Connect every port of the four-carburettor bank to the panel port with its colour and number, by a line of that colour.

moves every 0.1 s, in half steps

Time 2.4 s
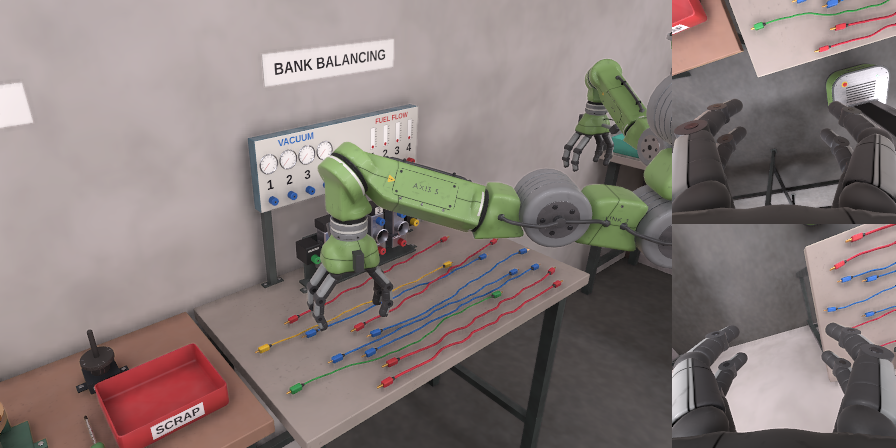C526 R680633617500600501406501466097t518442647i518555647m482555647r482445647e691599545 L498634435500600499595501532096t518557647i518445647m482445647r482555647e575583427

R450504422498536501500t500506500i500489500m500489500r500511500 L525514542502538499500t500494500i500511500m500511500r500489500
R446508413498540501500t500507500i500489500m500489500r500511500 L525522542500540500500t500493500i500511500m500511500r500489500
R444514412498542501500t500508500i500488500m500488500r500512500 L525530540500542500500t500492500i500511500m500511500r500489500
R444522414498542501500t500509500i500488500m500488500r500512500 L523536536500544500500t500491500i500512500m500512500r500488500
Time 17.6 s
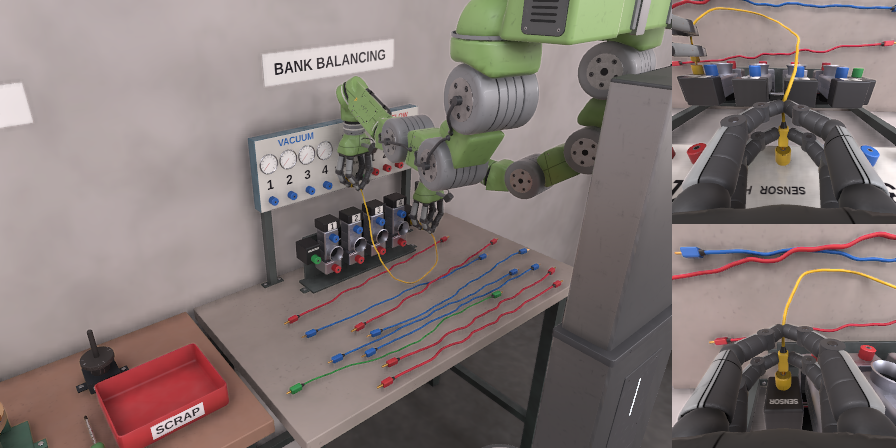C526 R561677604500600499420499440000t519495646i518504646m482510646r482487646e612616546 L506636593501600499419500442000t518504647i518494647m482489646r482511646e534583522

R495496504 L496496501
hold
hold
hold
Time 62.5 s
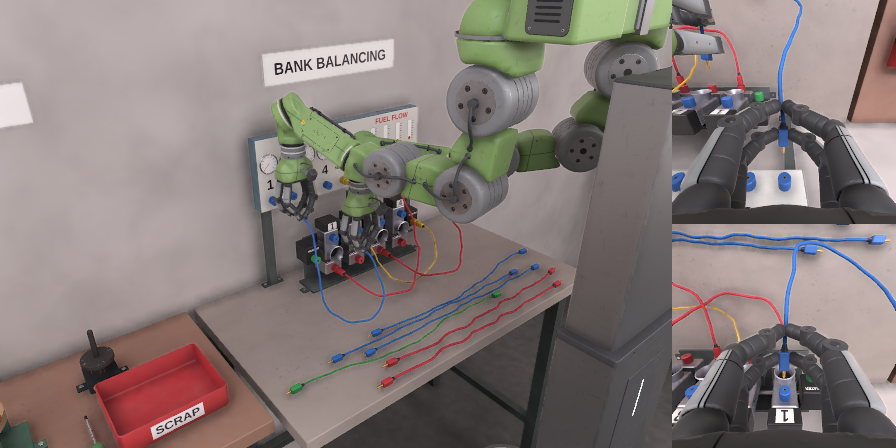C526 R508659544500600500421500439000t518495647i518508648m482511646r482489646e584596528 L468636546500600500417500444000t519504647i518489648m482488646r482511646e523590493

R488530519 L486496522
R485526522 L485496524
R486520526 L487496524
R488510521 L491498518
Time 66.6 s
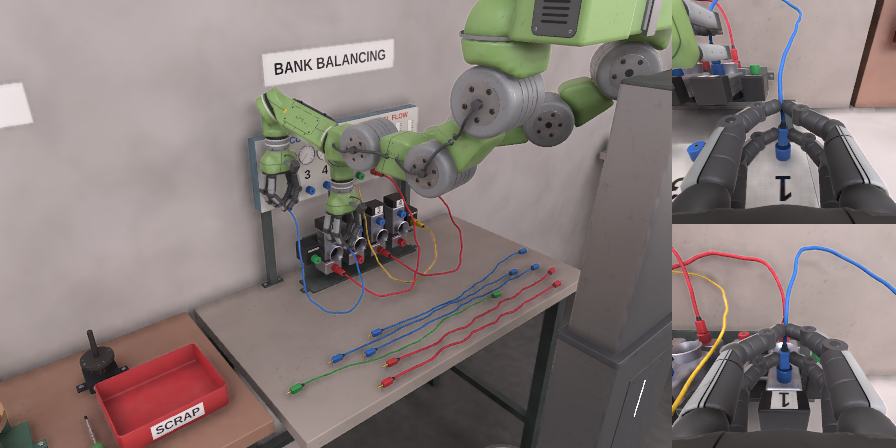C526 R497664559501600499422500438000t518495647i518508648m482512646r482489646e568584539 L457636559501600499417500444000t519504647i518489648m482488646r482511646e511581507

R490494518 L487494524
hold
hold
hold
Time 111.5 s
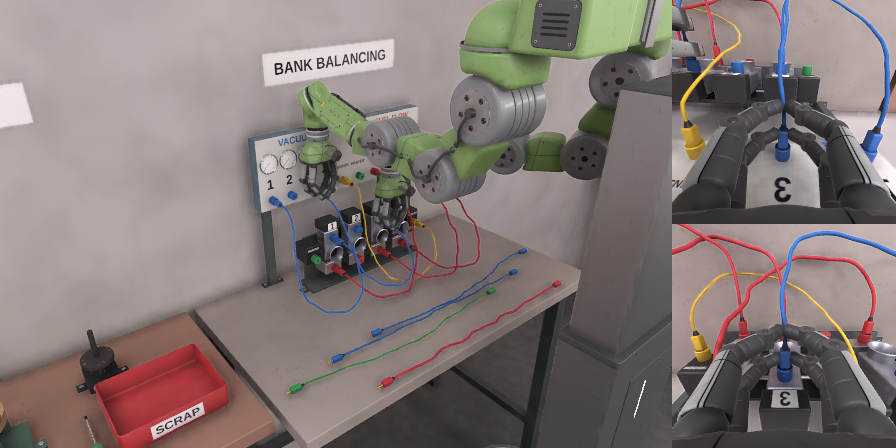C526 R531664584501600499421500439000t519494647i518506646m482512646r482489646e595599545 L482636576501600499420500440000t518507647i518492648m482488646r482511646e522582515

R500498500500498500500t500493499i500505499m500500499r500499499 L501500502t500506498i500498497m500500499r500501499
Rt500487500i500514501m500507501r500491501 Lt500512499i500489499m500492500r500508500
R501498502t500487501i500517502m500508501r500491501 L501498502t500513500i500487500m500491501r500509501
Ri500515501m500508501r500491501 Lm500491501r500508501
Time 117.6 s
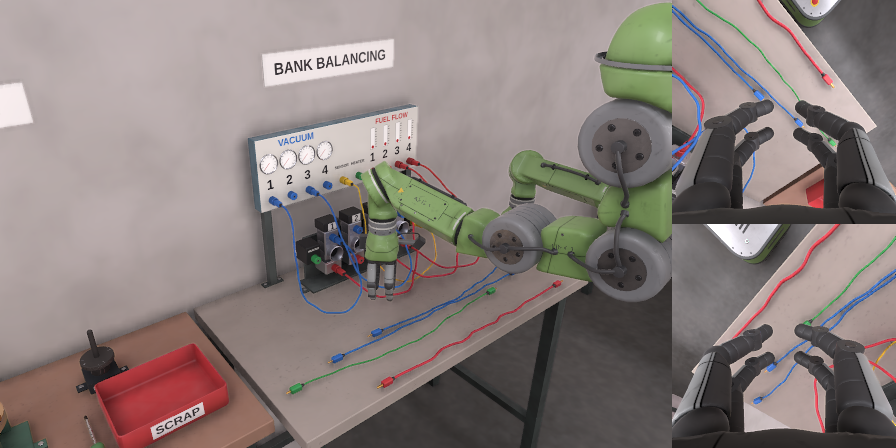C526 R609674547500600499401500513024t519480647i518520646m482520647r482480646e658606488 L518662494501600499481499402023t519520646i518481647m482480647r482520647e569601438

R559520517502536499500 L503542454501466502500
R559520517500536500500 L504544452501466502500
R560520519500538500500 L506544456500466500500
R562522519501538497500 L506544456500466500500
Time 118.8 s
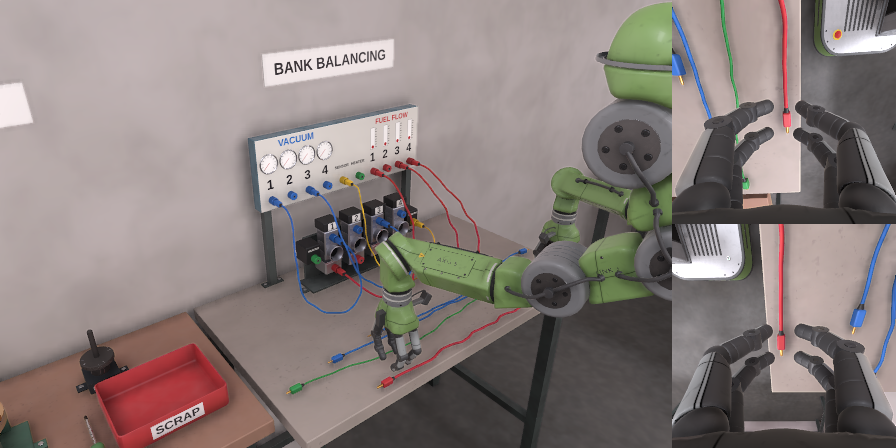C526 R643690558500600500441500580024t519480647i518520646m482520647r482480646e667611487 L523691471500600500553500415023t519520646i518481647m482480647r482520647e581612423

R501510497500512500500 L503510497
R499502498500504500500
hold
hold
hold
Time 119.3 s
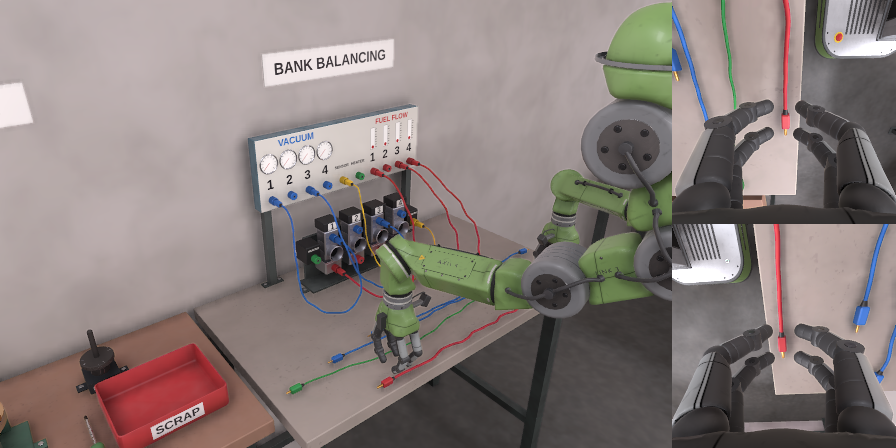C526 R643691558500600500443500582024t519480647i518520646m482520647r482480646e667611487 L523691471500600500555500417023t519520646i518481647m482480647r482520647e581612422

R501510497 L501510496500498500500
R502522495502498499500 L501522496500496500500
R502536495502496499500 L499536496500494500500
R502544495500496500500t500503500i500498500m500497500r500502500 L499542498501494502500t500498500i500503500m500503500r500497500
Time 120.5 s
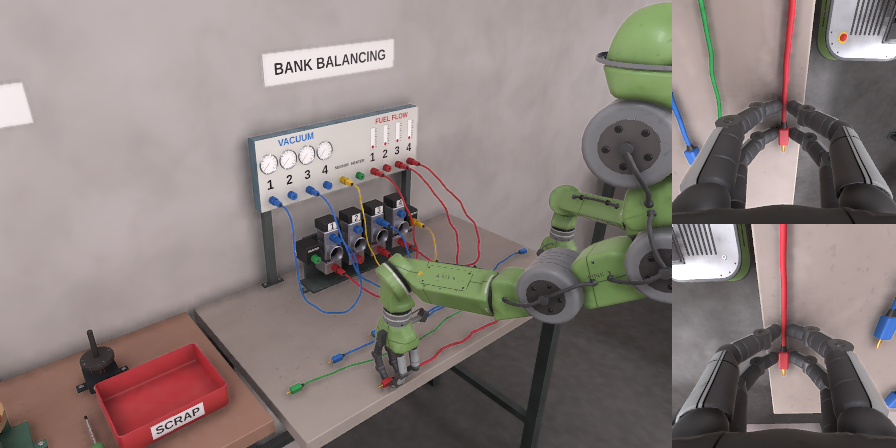C526 R643702558500600500441500581004t519491647i518511647m482513647r482485647e666614488 L523702470500600500559500419003t519509647i518490647m482486647r482514647e580615423

Rt500506500i500494500 Lt500495500i500506500
Rt500507499i500493499 Lt500494499i500507499
Rt500504499i500495499r500501500 Lt500497499i500504499
Rt500515493i500482491m500483493r500517494 Lt500486493i500519490m500516493r500483493
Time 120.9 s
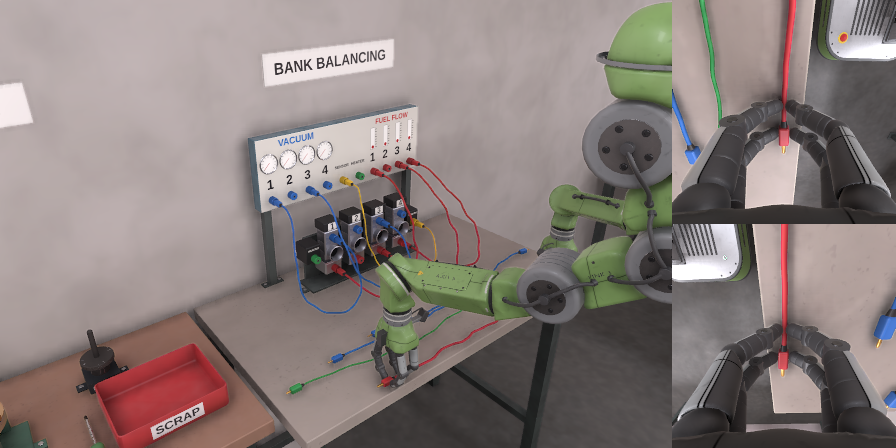C526 R643701557500600500441500581003t519492649i518510648m482513647r482484647e666614488 L523701470500600500559500419002t519509648i518491648m482486647r482514647e580615423

R500500500t500525486i500468481m500469483r500531484 Lt500476487i500533480m500530484r500469484
R500490500t500532479i500458470m500460474r500539475 L502490499t500469480i500542470m500539475r500461475
R502474499502498499500 L501480497500502500500
R501452497500490500500r500537476 L499466498501508502500m500537476
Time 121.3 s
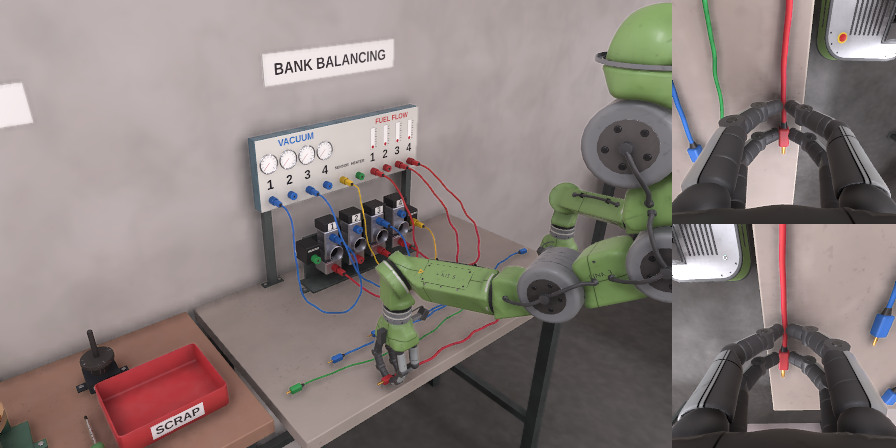C526 R643699558500600500441500581002t518493648i518510648m482511647r482488646e667614488 L523700470500600500558500419001t518508648i518491648m482489646r482512646e580614423

R497438497500482500500 L502456499500518500500t500470481
R482438496500474500500 L510456505500526500500e507496495
R465444495500468500500 L517462511500532500500
R454448497500464500500 L526472520500536500500
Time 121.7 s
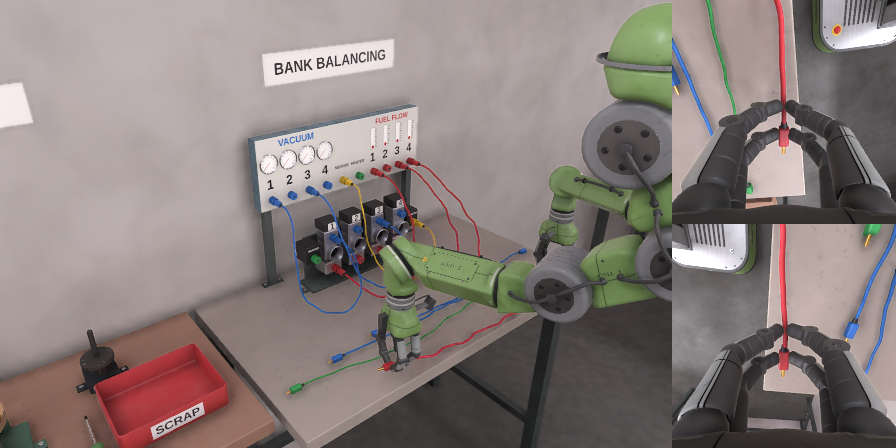C526 R639687557500600501428500569002t519493648i518510648m482511647r482488646e666610486 L525691471499600500543501410001t518508648i518491648m482489646r482512646e582613422

R453450498498462501500 L533482527500536500500
R452450496498462501500 L536488530499536498500
R453450493500464500500 L538488529499534498500
R452450496500464500500 L538488531500534500500
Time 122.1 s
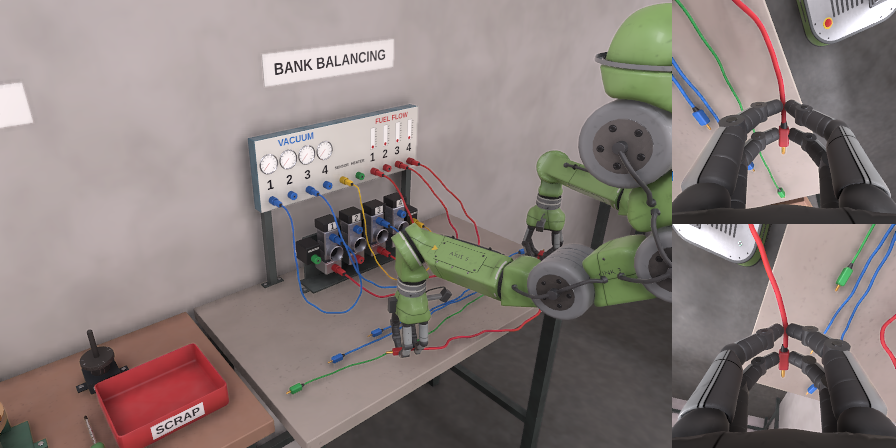C526 R629676556501600501412500547002t519493648i518510648m482511647r482488646e664607488 L532688478500600500518500402001t519508648i518491648m482489646r482512646e584612422

R452450496498464501500 L538488529500536500500
R454452495498464501500 L538488529500536500500
R451452494500464500500 L538488531502534499500
R451452494500464500500 L538488531501534497500
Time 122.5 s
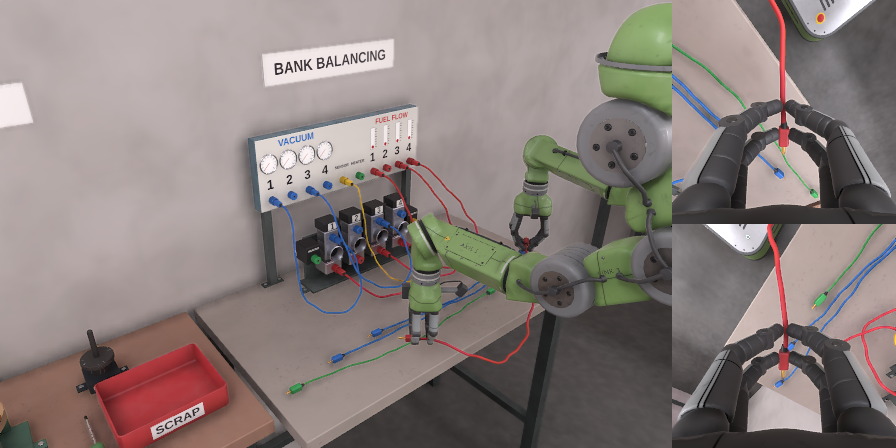C526 R619666556501600500402501522002t519493648i518510648m482511647r482488646e660603490 L540686484499600500492500400001t519508648i518491648m482489646r482512646e586612422

R451450494500464500500e476494517 L536488530499536498500e498496507
R454450495498464501500 L536490530500536500500
R452452496498464501500 L538490529500534500500
R452452496500464500500 L538488531500534500500
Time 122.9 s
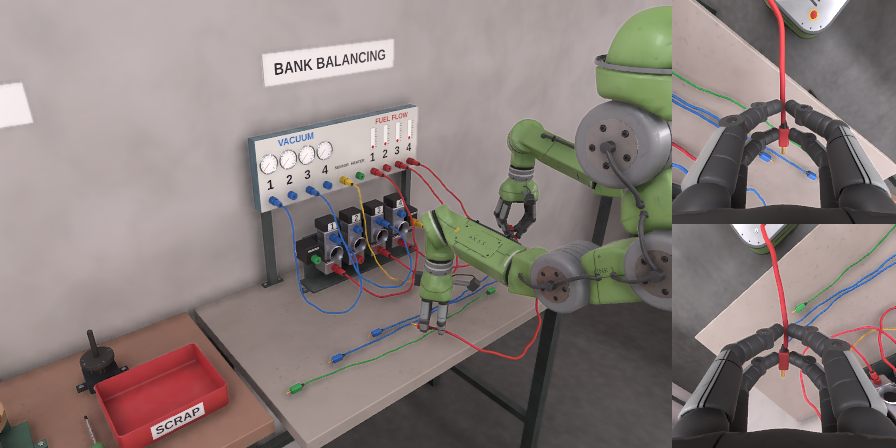C526 R609657555501600500400501498002t519493648i518510648m482511647r482488646e655600494 L547684490499600500470500405001t519508648i518491648m482489646r482512646e586612424

R452452496500464500500 L538490531499536498500
R452450496501464502500 L537490532501536497500
R449450494499464503500 L536490530502534499500
R452452496498464501500 L536488530500534500500
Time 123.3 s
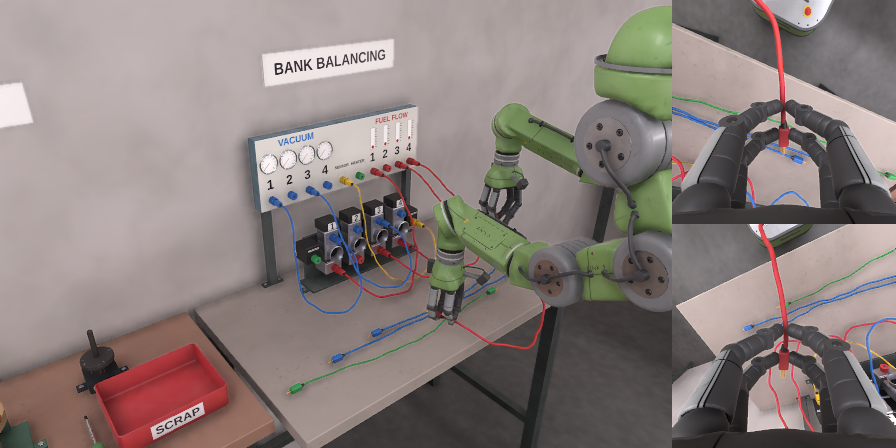C526 R597646554500600500405500469002t519493648i518510648m482511647r482488646e648596497 L556682498499600500444500417001t519508648i518491648m482489646r482512646e586611427

R453452498500464500500 L535490532500536500500
R454456501500464500500 L528490532499536498500
R456464503500466500500 L521492531499534498500
R468476507500472500500 L509494525502528499500
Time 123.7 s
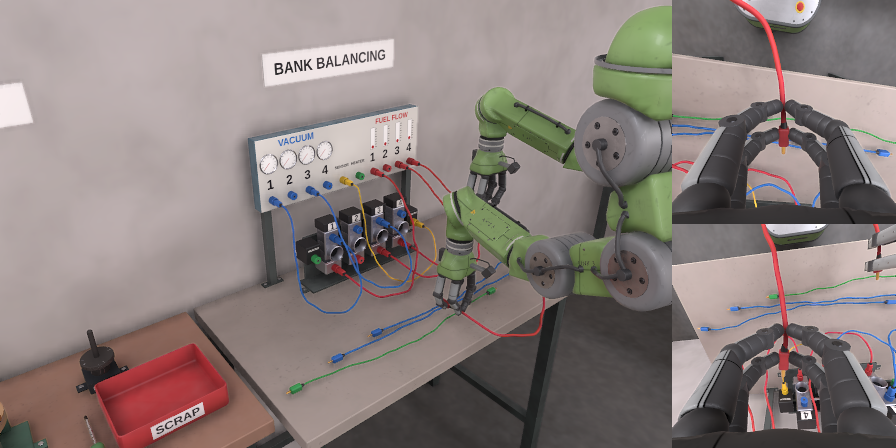C526 R587637555500600500416500445002t519493648i518510648m482511647r482488646e641590502 L562680505500600499424499434001t519508648i518491648m482489646r482512646e586611432

R484490508501480502500 L499496515502520499500
R496496506501490502500
L500498500500502500500
hold
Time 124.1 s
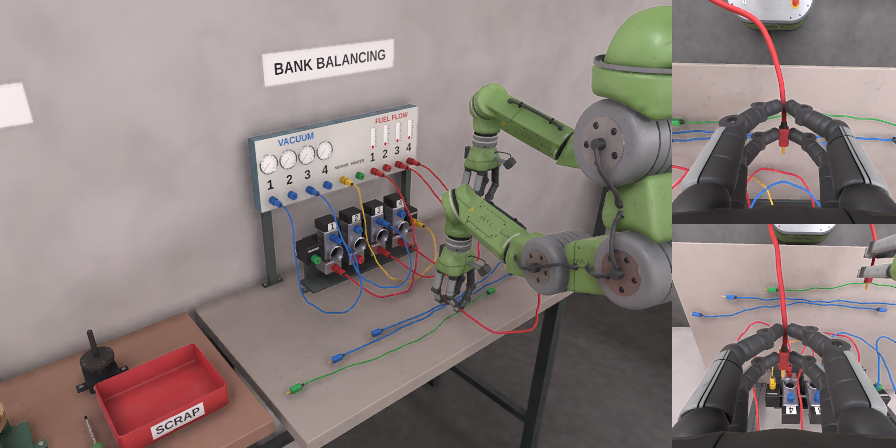C526 R585636556500600500422500438002t519493648i518510648m482511647r482488646e639589503 L561680507500600500419500442001t519508648i518491648m482489646r482512646e586611434

R501498497500500500500
hold
hold
hold
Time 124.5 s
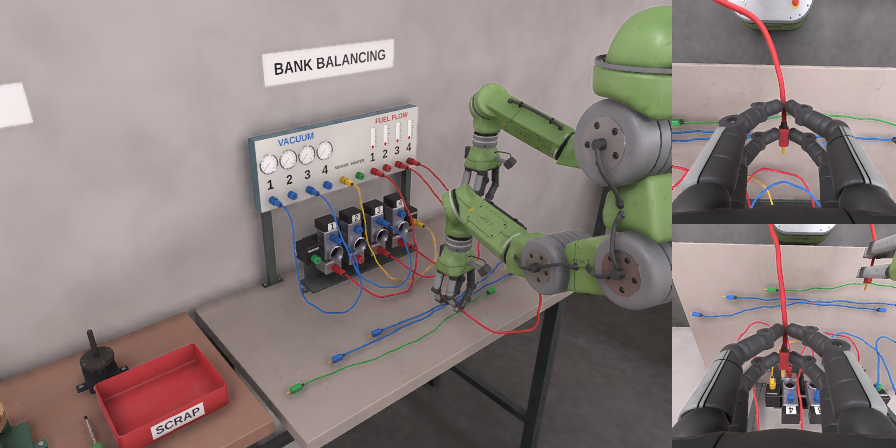C526 R585636556500600500422500437002t519493648i518511648m482511647r482488646e639589503 L561680507500600500419500442001t519508648i518491648m482489646r482512646e586611434

hold
L501498497
R501500497
hold
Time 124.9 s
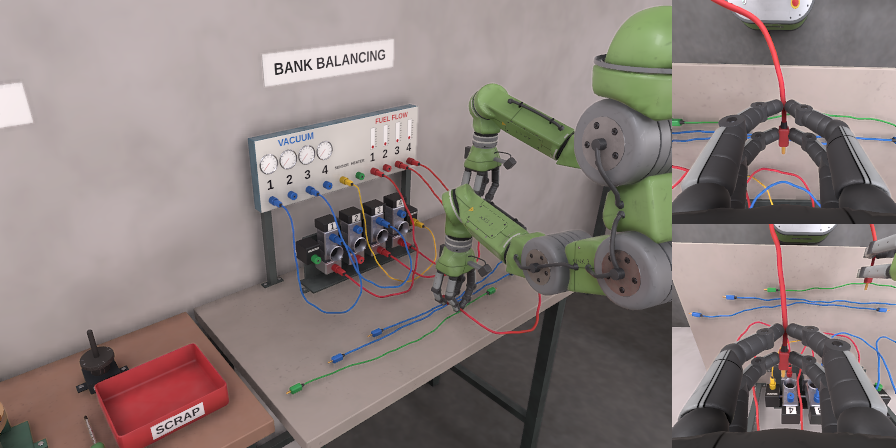C526 R585636556500600500422500438002t519493648i518511648m482511647r482488646e639589503 L561680507500600500419500441001t519508648i518491648m482489646r482512646e586611434

hold
hold
B502500500
B508500500
B518500500
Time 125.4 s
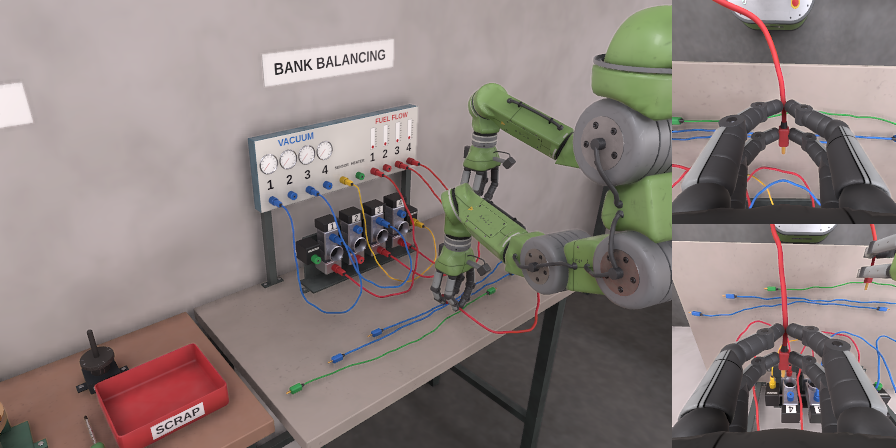C526 R584636557500600501422500438002t519493648i518511648m482511647r482488646e638589504 L560679508500600500419500441001t519508648i518491648m482489646r482512646e585611435

B528500500
B536500500
B543500499
B548500499
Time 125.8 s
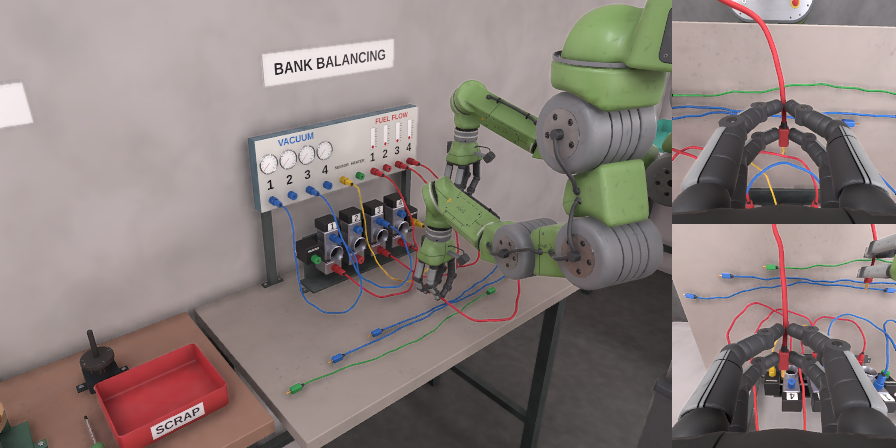C526 R574636571500600500422500438002t519494648i518511649m482511647r482488646e630589516 L551680522500600500419500442001t519508648i518491648m482489646r482512646e576611446

B551500499
B552500500
B551500500
B549500500
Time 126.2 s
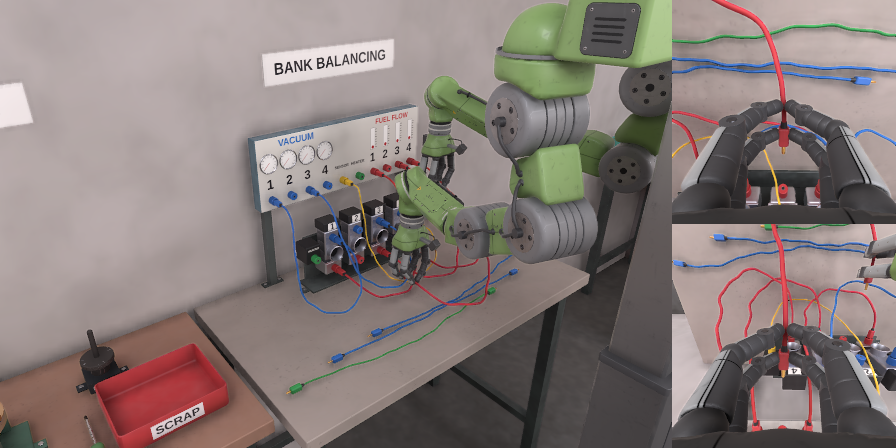C526 R561636589500600500422500438002t519494648i518511649m482511647r482488646e617589533 L538680539500600500419500442001t519508648i518491648m482489646r482512646e564611464

B544500499
B539500499
B531500500
B523500500
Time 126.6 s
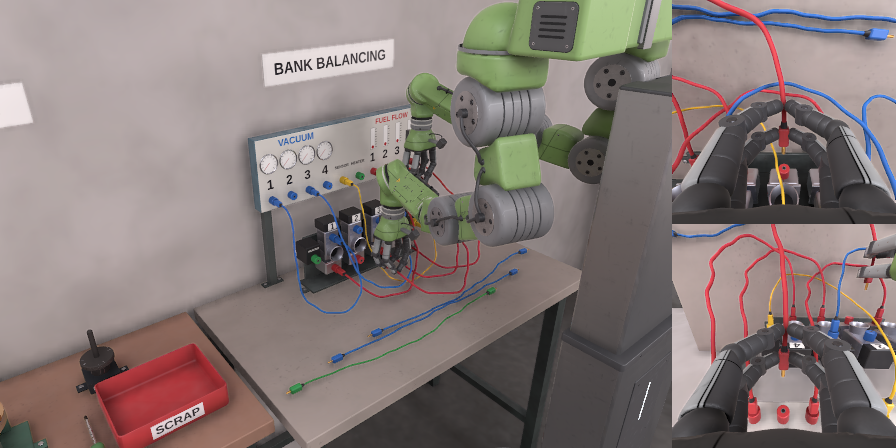C526 R552637602500600500422500438002t519494647i518511649m482511647r482488646e607589547 L528680552500600500419500442001t519508648i518491648m482489646r482512646e554611477

B513500500
hold
hold
Rt499530481
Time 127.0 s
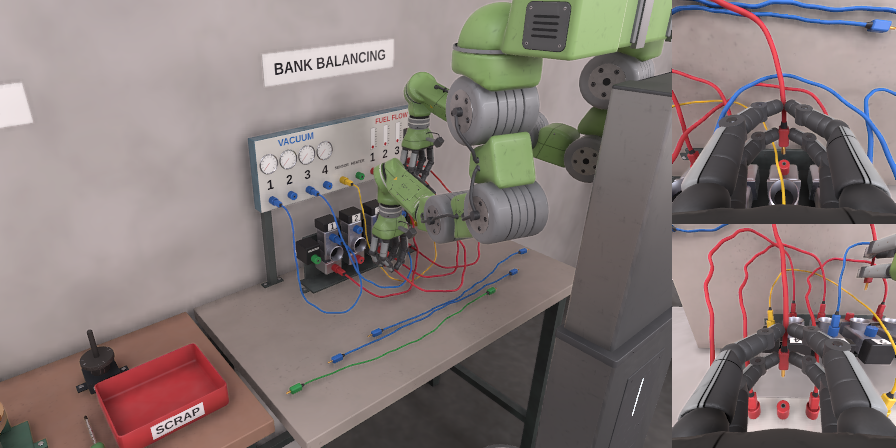C526 R551636602500600500422500438002t519494647i518512649m482511646r482488646e606589549 L528679553500600500419500442001t519508648i518491648m482489646r482512646e552611480

hold
hold
hold
hold
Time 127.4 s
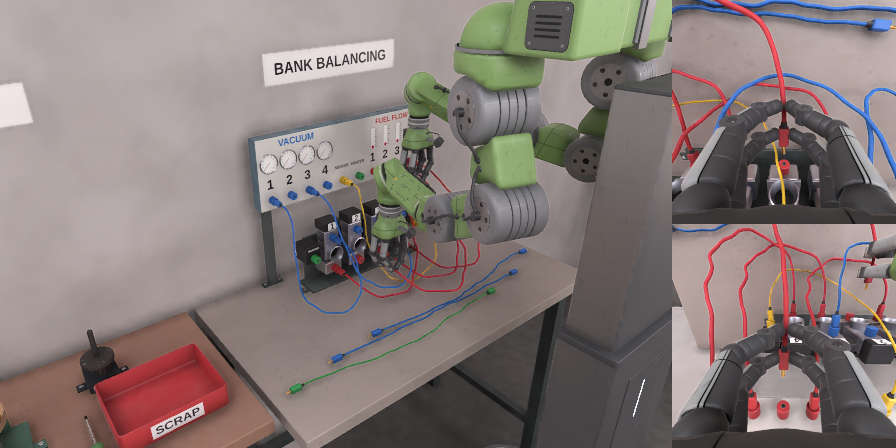C526 R551636603500600500422500438002t519494647i518512649m482511646r482488646e605589550 L528680553500600500419500442001t519508648i518491648m482489646r482512646e552611480

hold
hold
hold
Ri500456469
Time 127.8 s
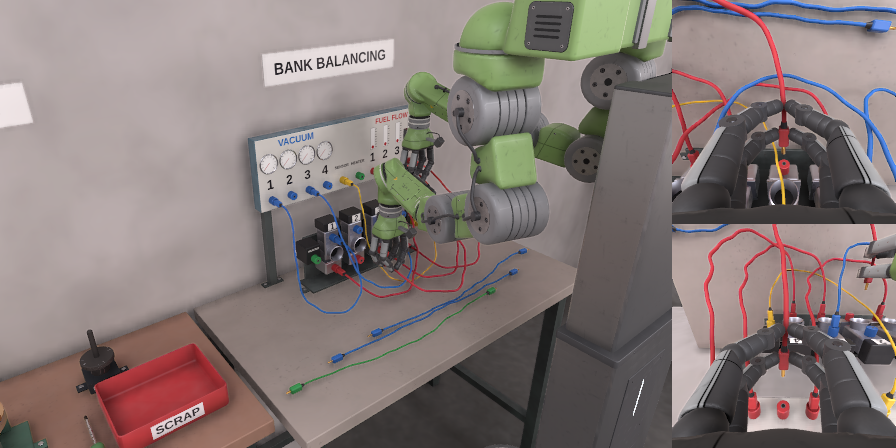C526 R551636603500600500422500438002t519494647i518512649m482511646r482488646e605589550 L528680553500600500419500442001t519508648i518491648m482489646r482512646e552611480

R499498503 L498502501
R494498506 L496508506
R489498512 L491516512
R484498520 L485528518
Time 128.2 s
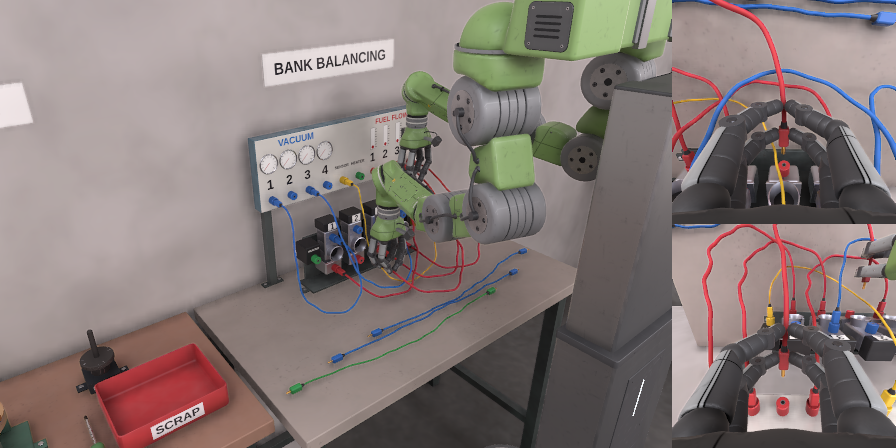C526 R550636605500600500422500438002t519494647i518512649m482511646r482488646e604589551 L526682555500600500419500442001t519508648i518491648m482489646r482512646e551611482

R481496526 L480532522
R480496526 L479528524
R482496521 L481520524
R488498515 L485510518
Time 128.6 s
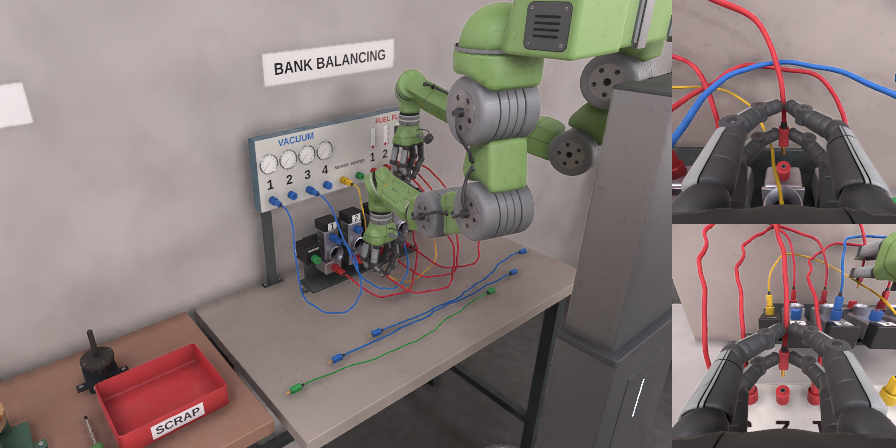C526 R546636610500600500422500438002t519495647i518512649m482511646r482488646e600586556 L522688560500600500419500442001t519508648i518491648m482489646r482512646e548612488

R494496508 L493502509
L499496503
hold
hold
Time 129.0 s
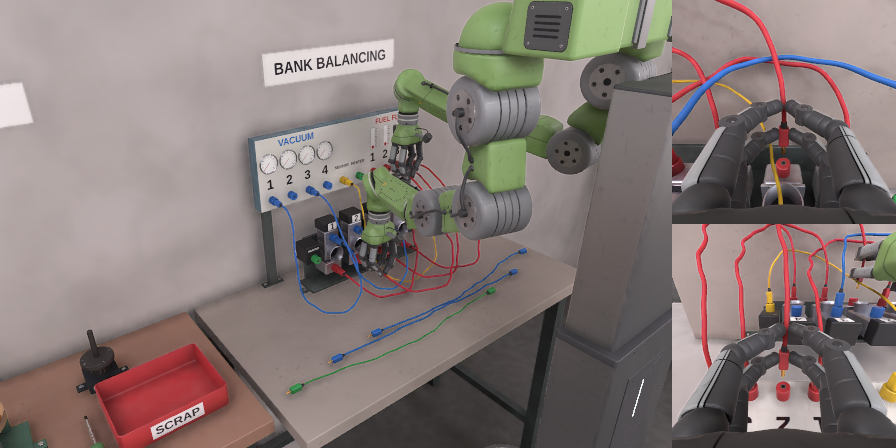C526 R545635611500600500422500438002t519495647i518512649m482511647r482488646e599586557 L521688562500600500419500442001t519508648i518491648m482489646r482512646e547612490

hold
L500500500
hold
hold
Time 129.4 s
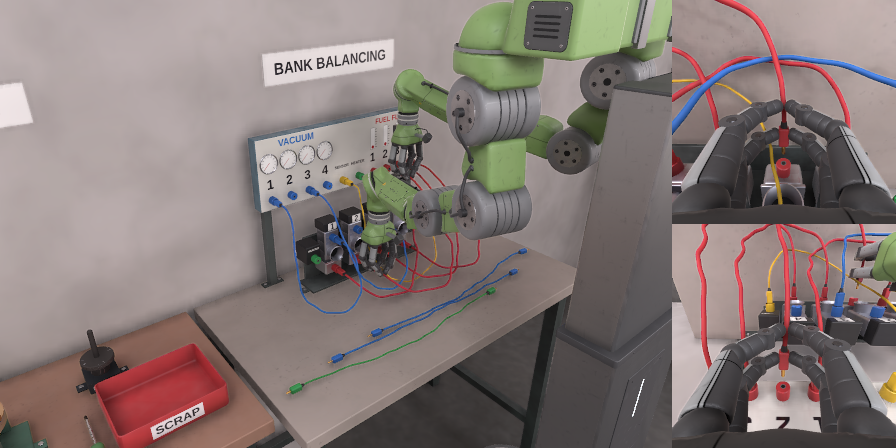C526 R545636611500600500422500438002t520495647i518513650m482511647r482488646e599586557 L521688562500600500419500442001t519508648i518491648m482489646r482512646e547612490

Ri500455468
R498500501500498500500 L498498501
R491502512500496500500 L491502510
R486502522500496500500 L485504518500502500500
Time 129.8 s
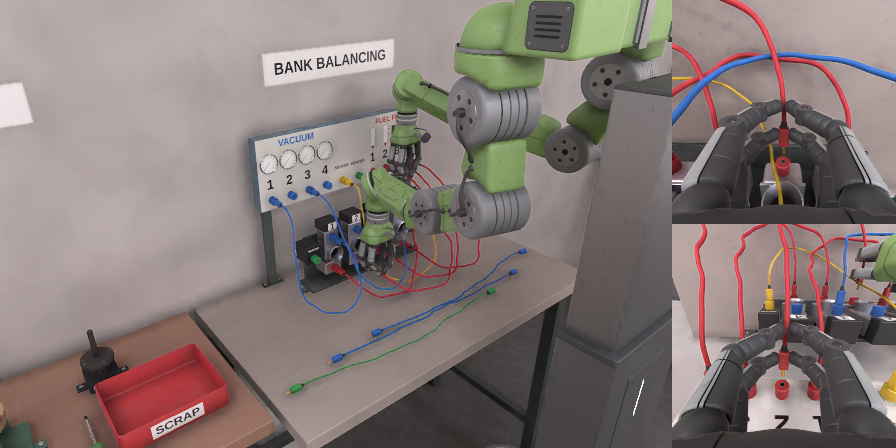C526 R543636613500600500423500436002t520495647i518513650m482511647r482488646e598586558 L520689563500600500419500442001t519508648i518491648m482489646r482512646e547612491

R485500524t499528482 L484502520
R486498520500498500500 L486498520
R488498515 L489496517
R493496509501500502500 L493496511
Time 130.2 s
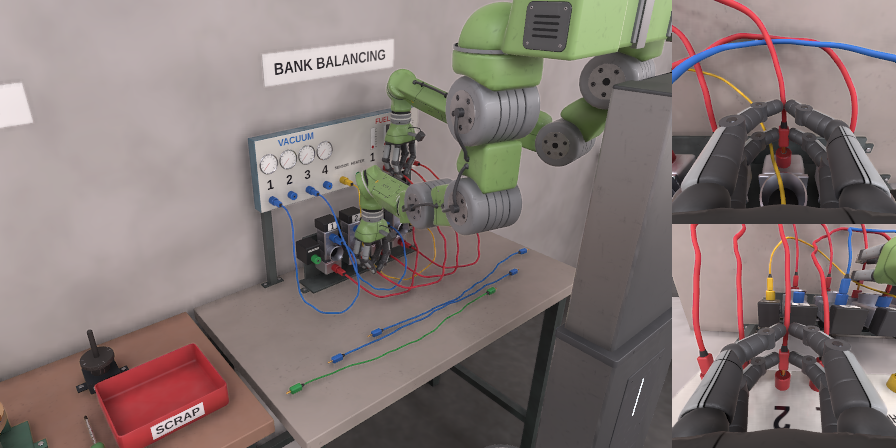C526 R541636617501600499424500435002t520495646i518513650m482511646r482488646e594583562 L517689567500600499418500443001t519508648i518491648m482489646r482512646e544611496

R496496506 L496496506503500501500
hold
hold
hold
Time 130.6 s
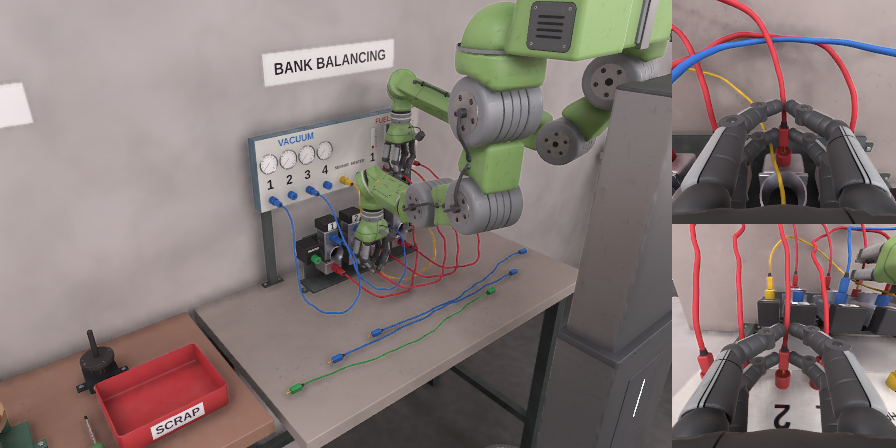C526 R541636618500600500424500436002t520495646i518513650m482511647r482488646e594583563 L517689567500600500418500443001t519508648i518491648m482489646r482512646e544611497

hold
hold
hold
hold
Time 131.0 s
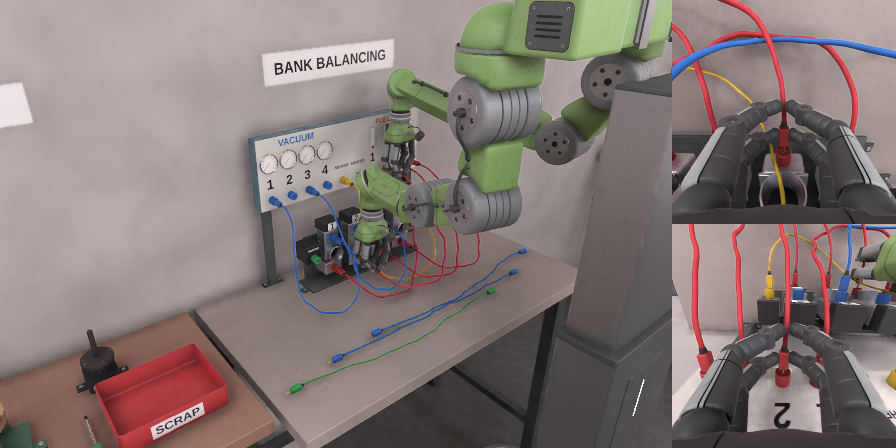C526 R540636618500600500423500436002t520496646i518513650m482511647r482488646e594583563 L517689567500600500418500443001t519508648i518491648m482489646r482512646e544611497

hold
hold
hold
R496498506 L491492512
R491498512 L486488520
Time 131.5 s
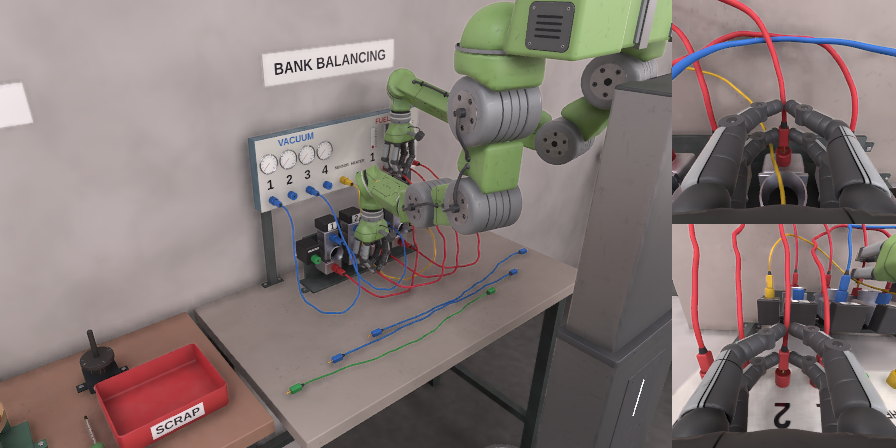C526 R540636618500600500424500436002t520496646i518513650m482511646r482488646e593583564 L516689568500600500418500443001t519508648i518491648m482489646r482512646e544611497

R490496514 L480486528
R486496515 L479486531
R484494520 L481486530
R483496523 L483488525
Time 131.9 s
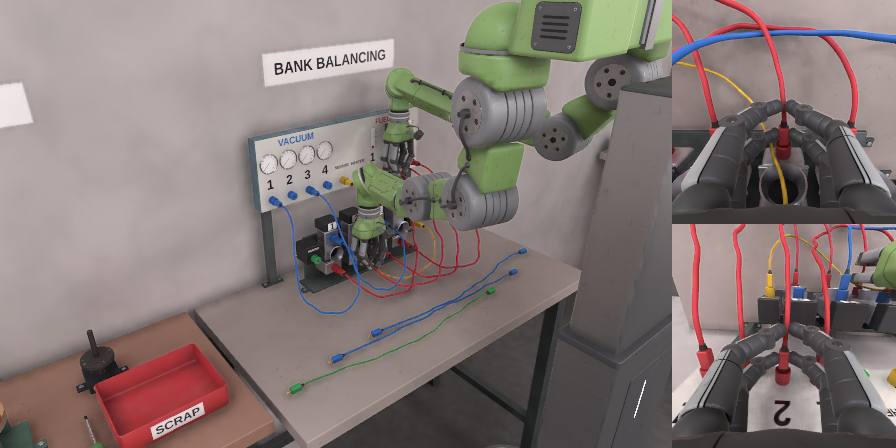C526 R540636619500600499424500435002t520496646i518513650m482511647r482488646e592581566 L515688569501600499418500443001t519508648i518491648m482489646r482512646e542609502

R483496523 L485490522
R484494520 L485492522
R485494518
R483496519
